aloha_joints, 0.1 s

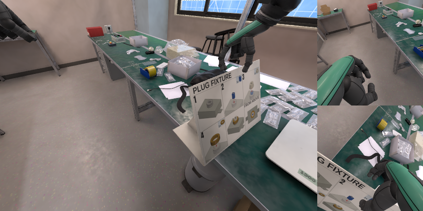R joints 114 50 -74 79 93 -94 -3, 586 -269 229, -24 -16 -96, 81 52 -29, 58, tips 15 12 125, 24 85 126, 6 84 125, -10 40 65, -21 39 59. L joints 97 69 -41 107 69 -99 75, 545 337 321, 27 -33 -90, -78 -63 0, 4, tips 18 -33 107, 18 -61 108, 6 -44 74, -10 -40 66, -22 -39 60. Torso joints 156. Base. Head 0 29. Camera 196 0 401, 74 0 -68, 0 -100 0
[1.685, 1.202, -0.707, 1.873, 1.206, -1.725, 1.305, 0.05, 0.018, -0.033, 0.107, 0.018, -0.061, 0.108, 0.006, -0.044, 0.074, -0.010, -0.040, 0.066, -0.022, -0.039, 0.060, 1.984, 0.876, -1.284, 1.375, 1.614, -1.645, -0.046, 0.61, 0.015, 0.012, 0.125, 0.024, 0.085, 0.126, 0.006, 0.084, 0.125, -0.010, 0.040, 0.065, -0.021, 0.039, 0.059, 0.156, 0.000, 0.000, 0.000, 0.002, 0.500]

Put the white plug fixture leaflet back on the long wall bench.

[1.687, 1.201, -0.707, 1.874, 1.205, -1.726, 1.306, 0.05, 0.018, -0.033, 0.107, 0.018, -0.061, 0.108, 0.006, -0.044, 0.074, -0.010, -0.040, 0.065, -0.021, -0.039, 0.060, 1.958, 0.944, -1.324, 1.459, 1.630, -1.578, -0.024, 0.56, 0.015, 0.015, 0.125, 0.024, 0.081, 0.126, 0.006, 0.080, 0.125, -0.010, 0.040, 0.067, -0.021, 0.039, 0.059, 0.156, 0.000, 0.000, -0.001, 0.003, 0.500]
